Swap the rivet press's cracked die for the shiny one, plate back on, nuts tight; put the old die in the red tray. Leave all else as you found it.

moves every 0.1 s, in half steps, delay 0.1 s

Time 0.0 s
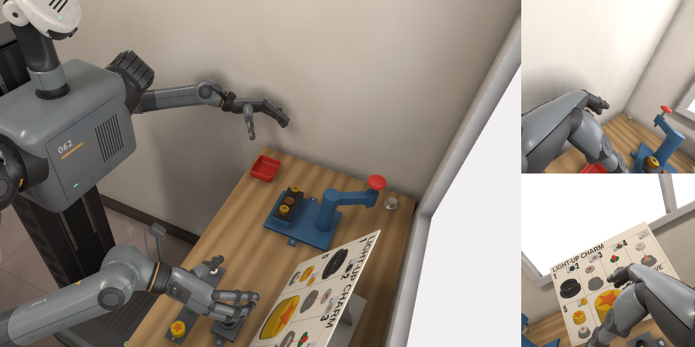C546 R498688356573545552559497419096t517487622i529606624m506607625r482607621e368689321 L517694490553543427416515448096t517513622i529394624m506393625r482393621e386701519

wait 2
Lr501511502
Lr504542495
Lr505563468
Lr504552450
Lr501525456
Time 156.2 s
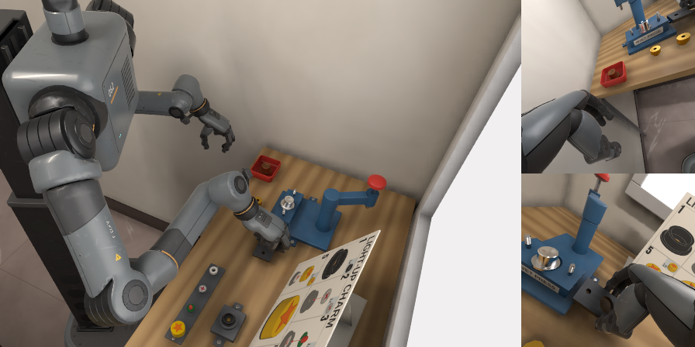C546 R520723409504600509591500458043t516516624i526576624m506576624r487540560e448670337 L477721499491600499401491491041t517482623i526425624m506425625r487460567e369677501

R503426510485500507500e542484515
R516448533490500505500e549498536
R529472561r500501499e553510559
R537488581e556512575
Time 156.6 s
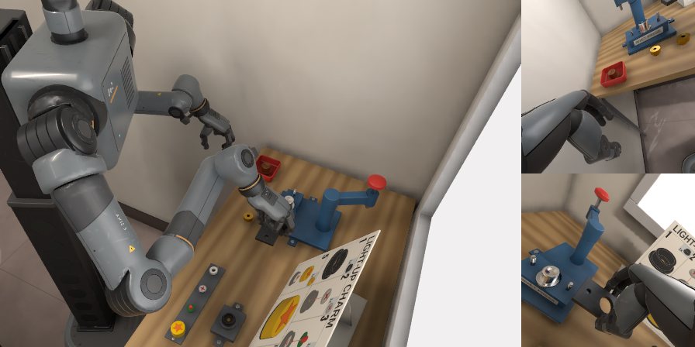C546 R522711413500600500591500458043t516516624i526576624m506576624r487541558e456668341 L477721499491600499401491491041t517482623i526425624m506425625r487460567e369677501

R541496589e554508582
R540500590e549504585
R539500583e542498580
R526504558
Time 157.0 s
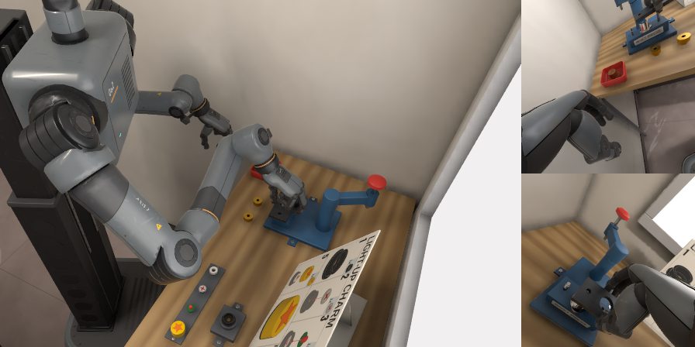C546 R531710432499600500591501458043t516516624i526576624m506576624r487542557e468670358 L477721499491600499401491491041t517482623i526425624m506425625r487460567e369677501

R513510528
R504512508
R500508500
hold
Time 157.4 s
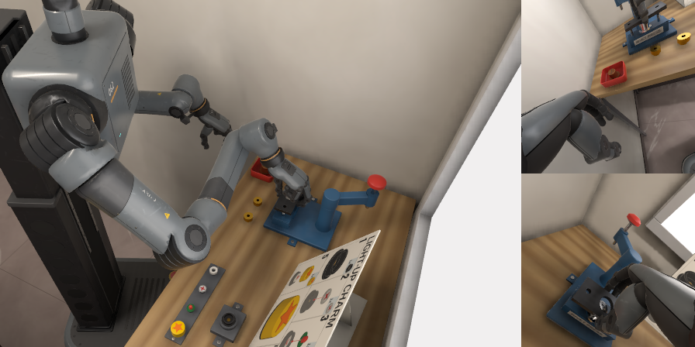C546 R534713438500600500591500458043t516516624i526576624m506576624r487542557e471670366 L477721499491600499401491491041t517482623i526425624m506425625r487460567e369677501

hold
hold
R498496499
R498496499500502500500
R497500501
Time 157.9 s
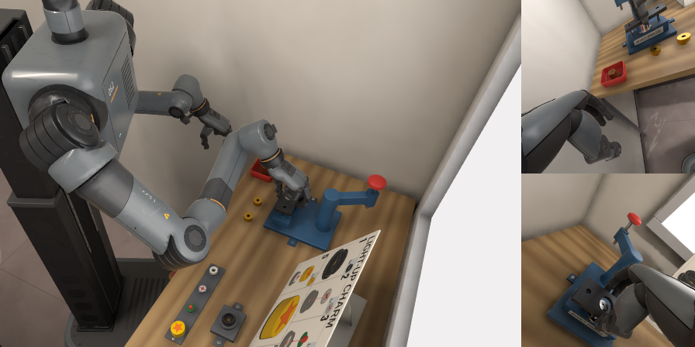C546 R534713438500600500591500458043t516516624i526576624m506576624r487542557e471670366 L477721499491600499401491491041t517482623i526425624m506425625r487460567e369677501

R499504502
R500506500
R500504500
R498506499
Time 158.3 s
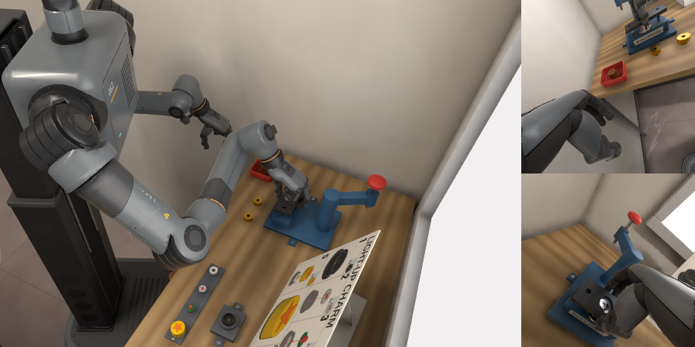C546 R534714438500600500591500458043t516516624i526576624m506576624r487542557e471671366 L477721499491600499401491491041t517482623i526425624m506425625r487460567e369677501

R498504499
R500502500
hold
hold
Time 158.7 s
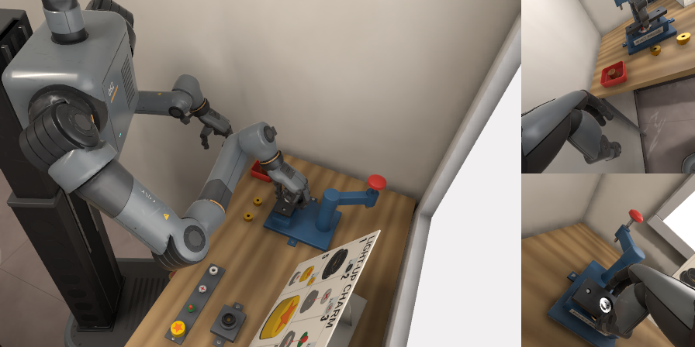C546 R534715438500600500591500458043t516516624i526576624m506576624r487542557e470671367 L477721499491600499401491491041t517482623i526425624m506425625r487460567e369677501

Rt508551478r500501499
R498498499
R498504499
R498510499
R500514500
R500514500
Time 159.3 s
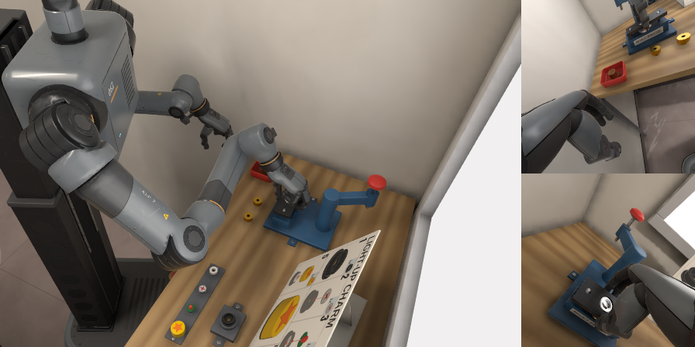C546 R533717438500600500591500458042t516516624i526576624m506576624r486543556e470671367 L477721499491600499401491491041t517482623i526425624m506425625r487460567e369677501

R499512502
R499508502
R498506499
hold
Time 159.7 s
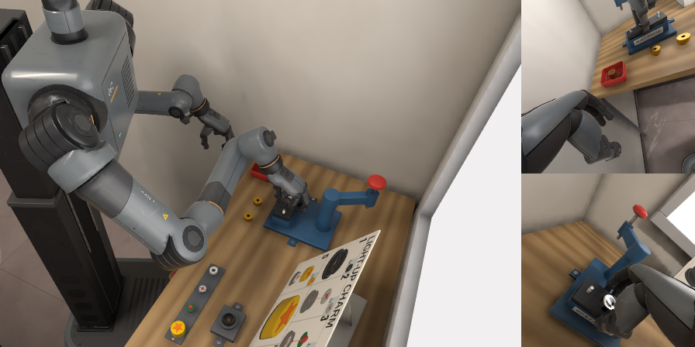C546 R534719438500600500591500458042t516516624i526576624m506576624r486543556e470672367 L477721499491600499401491491041t517482623i526425624m506425625r487460567e369677501

hold
R501506498
R501504498
R503504499
R503506497
hold
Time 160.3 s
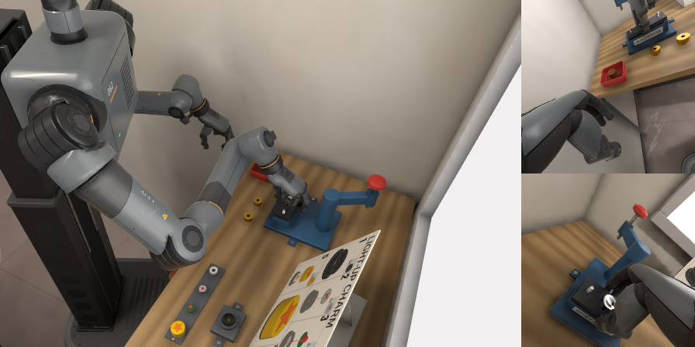C546 R534719438500600501591501458042t516516624i526576624m506576624r486543556e470672367 L477721499491600499401491491041t517482623i526425624m506425625r487460567e369677501

R503502499
hold
hold
R501502498
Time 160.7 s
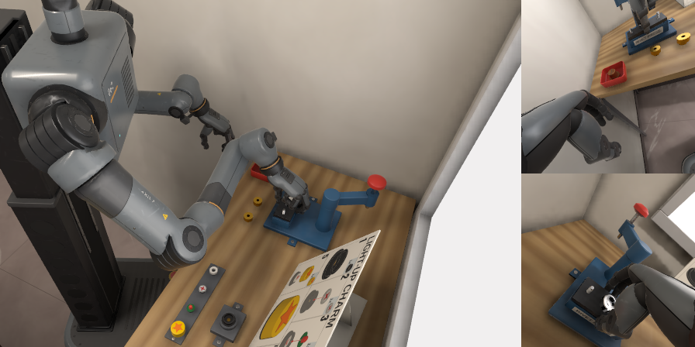C546 R534720438500600500591500458042t516516624i526576624m506576624r486543556e470672367 L477721499491600499401491491041t517482623i526425624m506425625r487460567e369677501

R501504498
R501506498
hold
R501508498
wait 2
R500506500t504528493i499486497m500486496
R500504500t499500500i500499500m500499500
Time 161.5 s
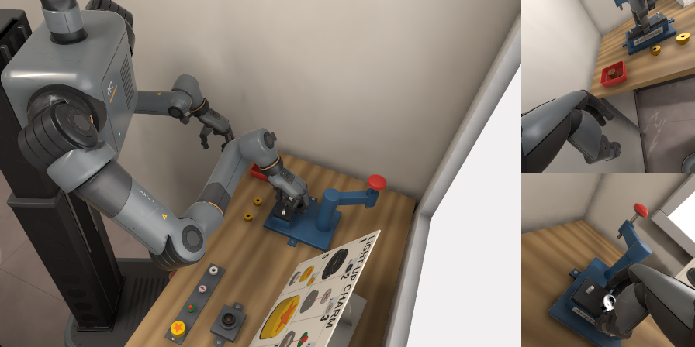C546 R534720438500600500591500458043t516516624i526576624m506576624r486543556e469672367 L477721499491600499401491491041t517482623i526425624m506425625r487460567e369677501

R500502500t500499500i500501500m500501500
R498500499t500499500i500502500m500502500
Rt501500500i500502500m500502500
R500498500t500499500i500503500m500502500
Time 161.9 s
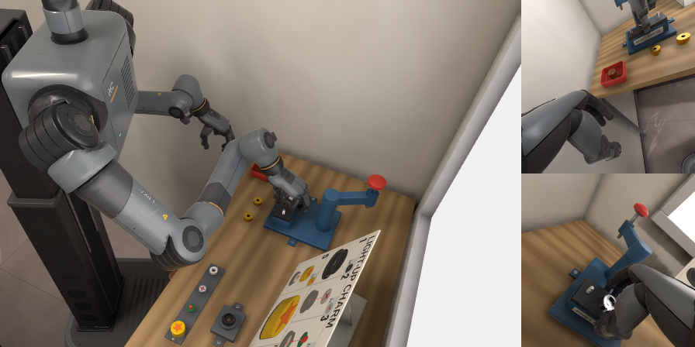C546 R534720438500600500591500458048t516513624i526578624m506578624r486543556e469672367 L477721499491600499401491491041t517482623i526425624m506425625r487460567e369677501

R500496500t501492499i501508500m500508500r500499504
R500488500t501493499i501509500m500508500r500497506
R500466500t501497500i500505500m500505500r500497507e510490495
R498446499500498500500t500501500i500500501m500500501r500499505e514484490
